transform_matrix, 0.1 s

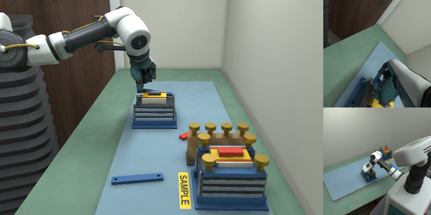R 471 -285 95, 8 -7 -99, 32 95 -4, 6, tips 18 31 107, 18 60 109, 6 45 63, -10 43 56, -22 42 51. Base. Camera 286 -1059 398, 28 87 -41, 95 -32 -1
matrix: -0.945 0.320 0.076 0.471 0.315 0.947 -0.066 -0.285 -0.093 -0.039 -0.995 0.095; gripper: 0.006; thumb: 0.018 0.031 0.107; index: 0.018 0.060 0.109; middle: 0.006 0.045 0.063; ring: -0.010 0.043 0.056; little: -0.022 0.042 0.051
base: 0.000 0.000 0.000

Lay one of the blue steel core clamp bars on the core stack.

matrix: -0.929 0.361 0.076 0.470 0.357 0.932 -0.065 -0.287 -0.094 -0.034 -0.995 0.091; gripper: 0.000; thumb: 0.019 0.051 0.095; index: 0.022 0.040 0.096; ring: -0.011 0.043 0.056; little: -0.021 0.041 0.052
